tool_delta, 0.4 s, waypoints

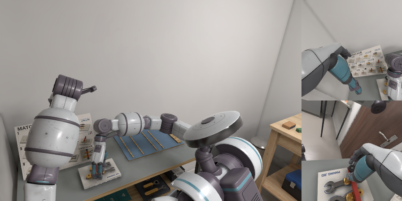R -248 813 861, -1 100 0, -14 0 -99, 35, tips 22 31 154, 33 86 154, 9 85 154. L -367 435 793, -11 97 23, 71 24 -67, 119, tips 22 14 152, 30 -130 154, 6 -130 154. Base. Camera 884, 1 40 92, 100 -3 0

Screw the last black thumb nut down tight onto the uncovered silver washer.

R499501499500501455501i500501500m500500500 L500500500500500500500 B500500500
